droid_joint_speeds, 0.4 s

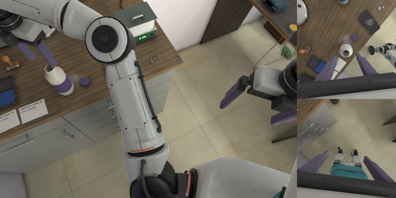R joints 128 5 -84 93 -52 95 -88, 301 52 291, 0 0 -100, 0 -100 0, 128. L joints 122 30 88 58 59 93 91, 290 709 222, 0 0 -100, 0 -100 0, 70. Torso joints 392. Camera 50 269 765, 38 10 -92, 32 -95 3

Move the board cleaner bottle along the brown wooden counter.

[0.00, 0.00, 0.00, 0.00, 0.00, 0.00, 0.00, 0.00, -0.05, 0.00, 0.04, 0.04, 0.02, -0.05, -0.02, 0.59, 0.000]
